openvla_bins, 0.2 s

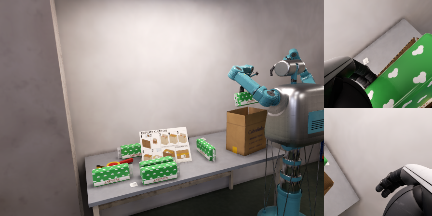R 1052 -303 1999, -1 96 27, -66 -21 72, 78, tips 15 0 124, 21 93 125, 4 93 125. L 760 -127 1950, 23 96 -16, 43 -25 -87, 54, tips 15 -13 124, 21 -81 125, 4 -82 125. Base. Camera 1607, -5 -98 -21

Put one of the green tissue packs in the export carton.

128 128 128 128 128 128 207 128 128 128 128 128 128 128 128 128 146 137 137 127 122 125 103 128 128 128 128 128 128 128 128 128 128 128 128
